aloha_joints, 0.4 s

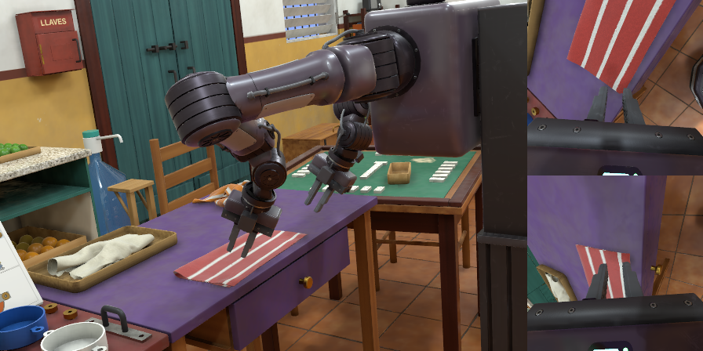R joints 95 44 -126 130 -40 -47 66, 413 -106 880, 54 17 -83, -84 1 -54, 21. L joints 84 69 -113 134 -50 -46 -106, 403 219 883, 50 0 -87, -80 -40 -46, 21. Torso joints 749. Base. Camera -408 1166 1341, 59 -77 -24, -81 -58 -11
[1.464, 1.202, -1.971, 2.338, -0.873, -0.807, -1.852, 0.20, 1.649, 0.771, -2.201, 2.275, -0.697, -0.824, 1.148, 0.19, 0.749, 0.000, 0.000, 0.000]

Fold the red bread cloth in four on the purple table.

[1.477, 1.185, -1.953, 2.335, -0.931, -0.778, -1.776, 0.20, 1.665, 0.805, -2.203, 2.286, -0.686, -0.788, 1.120, 0.19, 0.749, 0.000, 0.000, 0.000]
